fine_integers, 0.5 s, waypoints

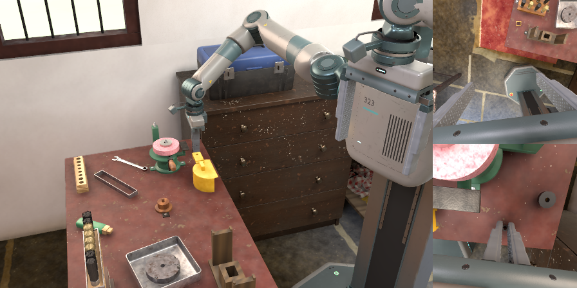R 272 -686 12, 0 0 -100, -40 -92 0, 11. L 501 202 546, 0 0 -100, 0 -100 0, 128. Base. Camera 1123 571 972, -51 -68 -52, -79 61 -1
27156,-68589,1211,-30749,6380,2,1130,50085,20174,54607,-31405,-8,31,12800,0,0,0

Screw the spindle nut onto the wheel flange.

27840,-68519,7678,-30775,6252,8,0,50102,20151,54600,-31415,-8,16,12800,3,-2,3
